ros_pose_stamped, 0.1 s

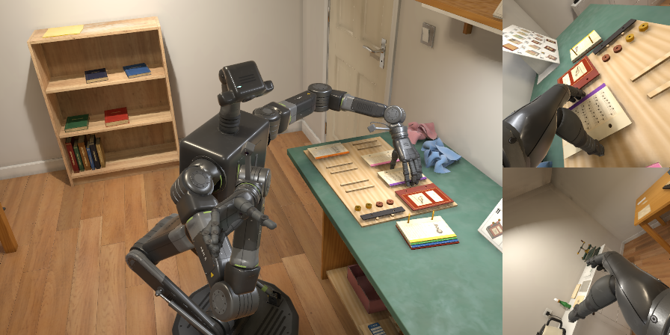R 381 -479 391, 78 -62 4, -62 -78 0, 96, tips 15 -12 123, 21 106 124, 4 106 125, -13 107 122, -28 104 102. L 500 442 21, 1 -1 -100, -69 72 -1, 96, tips 15 14 122, 21 -107 124, 4 -108 125, -12 -108 121, -28 -105 102. Base. Camera 758 -1066 955, -44 74 -51, 88 48 -6
right_pose: {position: {x: 0.3809, y: -0.4791, z: 0.3910}, orientation: {x: 0.655, y: -0.229, z: 0.680, w: 0.239}}
right_gripper: {position: 0.0960}
right_thumb: {thumb_x: 0.0149, thumb_y: -0.0120, thumb_z: 0.1231}
right_index: {index_x: 0.0211, index_y: 0.1057, index_z: 0.1242}
right_middle: {middle_x: 0.0039, middle_y: 0.1062, middle_z: 0.1253}
right_ring: {ring_x: -0.0126, ring_y: 0.1067, ring_z: 0.1216}
right_little: {little_x: -0.0281, little_y: 0.1044, little_z: 0.1022}
left_pose: {position: {x: 0.4997, y: 0.4417, z: 0.0215}, orientation: {x: -0.372, y: 0.928, z: -0.007, w: 0.001}}
left_gripper: {position: 0.0960}
left_thumb: {thumb_x: 0.0151, thumb_y: 0.0136, thumb_z: 0.1222}
left_index: {index_x: 0.0209, index_y: -0.1074, index_z: 0.1235}
left_middle: {middle_x: 0.0042, middle_y: -0.1082, middle_z: 0.1248}
left_ring: {ring_x: -0.0123, ring_y: -0.1084, ring_z: 0.1207}
left_little: {little_x: -0.0280, little_y: -0.1054, little_z: 0.1016}
base: {forward: 0.0000, left: 0.0000, turn_left: 0.000}

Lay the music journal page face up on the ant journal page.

right_pose: {position: {x: 0.3810, y: -0.4792, z: 0.3910}, orientation: {x: 0.654, y: -0.229, z: 0.680, w: 0.239}}
left_pose: {position: {x: 0.4996, y: 0.4417, z: 0.0214}, orientation: {x: -0.372, y: 0.928, z: -0.007, w: 0.001}}
left_thumb: {thumb_x: 0.0151, thumb_y: 0.0112, thumb_z: 0.1232}
left_index: {index_x: 0.0209, index_y: -0.1045, index_z: 0.1246}
left_middle: {middle_x: 0.0043, middle_y: -0.1052, middle_z: 0.1252}
left_ring: {ring_x: -0.0123, ring_y: -0.1058, ring_z: 0.1212}
left_little: {little_x: -0.0280, little_y: -0.1034, little_z: 0.1026}
